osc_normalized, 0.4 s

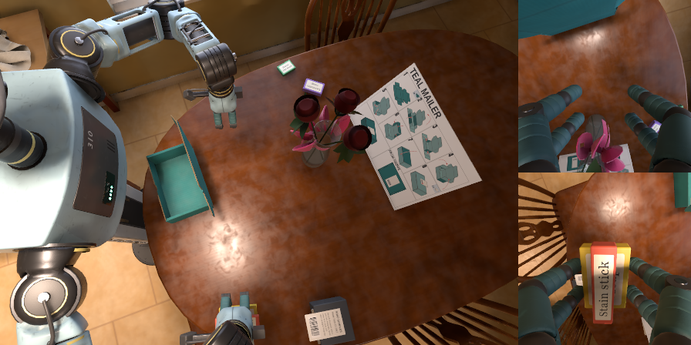R 377 -332 1155, 0 0 -100, 0 100 0, 47, tips 18 -31 131, 19 32 131, -19 32 131, -19 -31 131. L 374 178 1087, 0 0 -100, 0 100 0, 50, tips 19 33 131, 19 -33 131, -19 -33 131, -19 33 131. Base. Camera 423 -199 1825, 3 26 -96, 100 -8 1

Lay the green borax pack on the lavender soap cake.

[0.000, -0.001, 0.000, 0.000, 0.000, 0.000, 0.42, 0.000, 0.000, 0.000, 0.000, 0.000, 0.000, 0.000, 0.000, 0.000, 0.000, 0.000, 0.000, 0.000, -0.001, 0.000, 0.000, 0.000, 0.000, 0.11, 0.000, 0.000, 0.000, 0.000, 0.000, 0.000, 0.000, 0.000, 0.000, 0.000, 0.000, 0.000, -0.025, 0.181, -0.149]
